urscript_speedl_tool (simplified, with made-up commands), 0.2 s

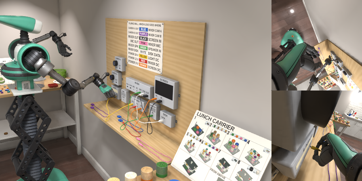R -167 643 2016, 45 89 4, 49 -21 -85, 0, tips 18 36 106, 19 56 108, 6 45 63, -10 43 56, -22 42 51. L -556 329 2334, 78 21 -59, 5 -96 -27, 20, tips 15 -29 124, 21 -64 125, 4 -65 125, -12 -65 122, -28 -67 109. Base. Camera 737, 0 28 96, 100 -1 0

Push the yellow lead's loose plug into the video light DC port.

right: speedl(in_tool([0.015, 0.000, -0.008, 0.01, 0.00, 0.03]), a=5)
right: rq_move(255)
right: set_thumb([0.000, 0.000, 0.000])
right: set_index([0.000, 0.000, 0.000])
right: set_middle([0.000, 0.000, 0.000])
right: set_ring([0.000, 0.000, 0.000])
right: set_little([0.000, 0.000, 0.000])
left: speedl(in_tool([0.000, 0.000, 0.000, 0.00, 0.00, 0.00]), a=5)
left: rq_move(201)
left: set_thumb([0.000, 0.000, 0.000])
left: set_index([0.000, 0.000, 0.000])
left: set_middle([0.000, 0.000, 0.000])
left: set_ring([0.000, 0.000, 0.000])
left: set_little([0.000, 0.000, 0.000])
set_base([0.000, 0.000, 0.00])
